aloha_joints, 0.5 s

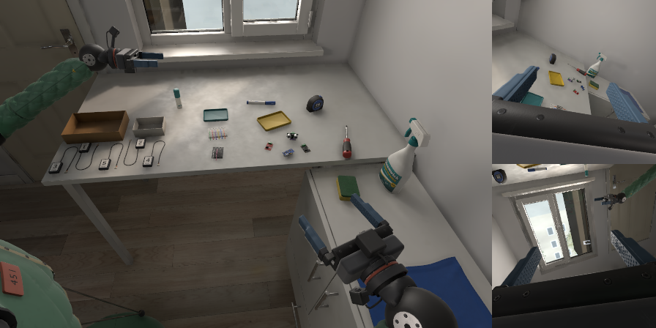R joints 16 41 22 120 -67 74 -35, 633 -397 300, 41 91 -7, -91 41 -4, 110. L joints 24 63 -8 119 -87 32 -2, 765 369 300, 74 -67 -7, -64 -73 25, 110. Torso joints 615. Camera 310 -466 746, 50 45 -74, 68 -74 1
[0.423, 1.093, -0.139, 2.069, -1.516, 0.567, -0.028, 1.00, 0.281, 0.710, 0.375, 2.099, -1.178, 1.292, -0.618, 1.00, 0.615]

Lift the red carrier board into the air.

[0.413, 1.091, -0.138, 2.068, -1.514, 0.561, -0.039, 1.00, 0.271, 0.704, 0.379, 2.100, -1.179, 1.293, -0.627, 1.00, 0.668]
